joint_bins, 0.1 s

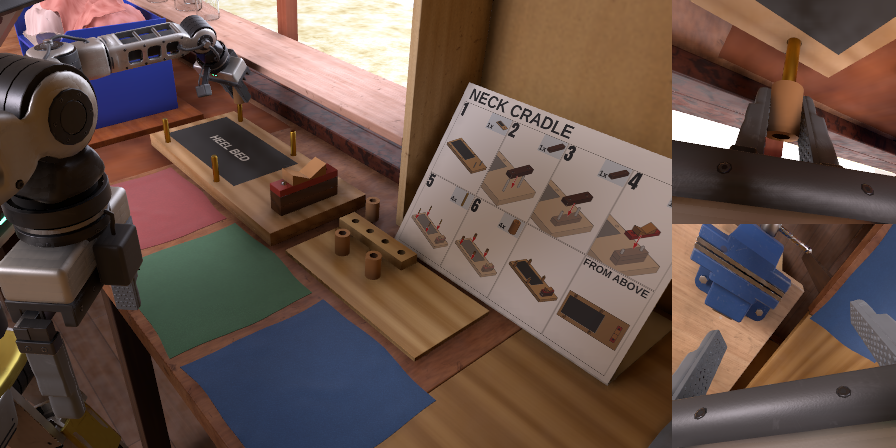R joints 140 46 -101 117 -48 98 -109, 302 -159 1156, 0 0 -100, 0 100 0, 110. L joints 91 114 -89 72 -106 59 -153, 199 817 981, 25 52 -82, -90 43 0, 23. Torso joints 392. Base. Camera 520 -501 1517, -6 83 -56, 100 8 1

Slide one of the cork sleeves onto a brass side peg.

128 128 128 128 128 128 128 255 128 128 126 128 128 126 128 0 128 128 128 128
